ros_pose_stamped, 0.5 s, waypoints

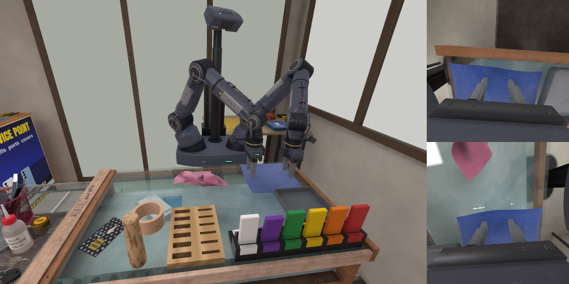R 408 118 958, -1 0 -100, -100 0 1, 46. L 403 287 948, 0 0 -100, 100 4 0, 45. Base. Camera 1122 -107 1405, -91 8 -40, 8 100 2
right_pose: {position: {x: 0.4077, y: 0.1182, z: 0.9584}, orientation: {x: 0.708, y: -0.707, z: -0.003, w: 0.003}}
right_gripper: {position: 0.0463}
left_pose: {position: {x: 0.4030, y: 0.2869, z: 0.9479}, orientation: {x: 0.694, y: 0.720, z: -0.001, w: 0.001}}
left_gripper: {position: 0.0451}
base: {forward: 0.0000, left: 0.0000, turn_left: 0.000}

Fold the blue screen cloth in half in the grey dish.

right_pose: {position: {x: 0.4083, y: 0.1262, z: 0.9464}, orientation: {x: 0.720, y: -0.694, z: 0.001, w: 0.001}}
left_pose: {position: {x: 0.4030, y: 0.2869, z: 0.9459}, orientation: {x: 0.695, y: 0.719, z: -0.001, w: 0.001}}
base: {forward: 0.0001, left: -0.0006, turn_left: 0.000}
